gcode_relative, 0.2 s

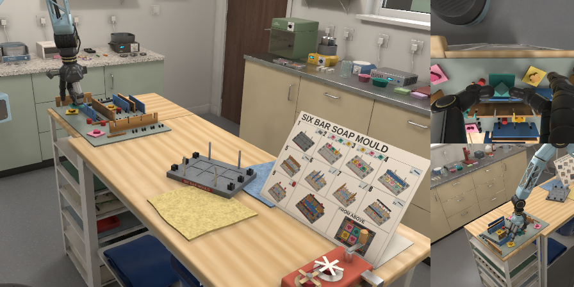R 669 226 89, 6 -3 -100, 38 92 0, 26, tips 0 -27 158, 30 99 175, 0 22 160, -30 97 175. Camera -442 -1201 681, 77 49 -40, 55 -83 5

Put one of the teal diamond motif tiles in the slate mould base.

G91 G1 X0.3 Y-0.9 Z4.3 A0.0 B0.0 C0.0 S10.7
